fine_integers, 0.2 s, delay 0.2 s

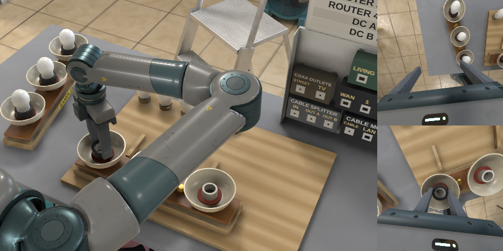R 457 -44 968, 0 0 -100, -50 -86 0, 48. L 564 411 1205, 0 0 -100, 0 -100 0, 128. Base. Camera -264 -633 1917, 65 31 -70, 43 -90 -1
45674,-4389,96810,-30324,8159,-23,4810,56383,41093,120481,31402,11,-20,12800,0,0,0

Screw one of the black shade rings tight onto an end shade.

45658,-4453,96822,-22011,22514,72,3490,56393,41071,120479,31409,10,-20,12800,10,-13,-2
